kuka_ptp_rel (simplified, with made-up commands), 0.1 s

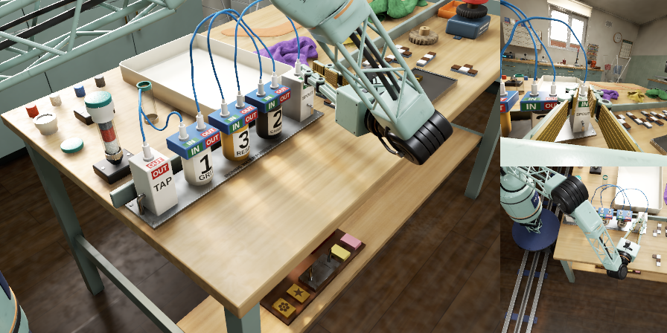R joints 36 67 77 74 98 35, 891 -223 161, 32 95 -4, 95 -32 0, 23. Torso joints 102. Camera 98 -810 641, 55 57 -61, 69 -72 -5

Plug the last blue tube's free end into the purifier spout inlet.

PTP_REL {A1 1.15, A2 -0.11, A3 -1.10, A4 -0.72, A5 1.05, A6 0.97}
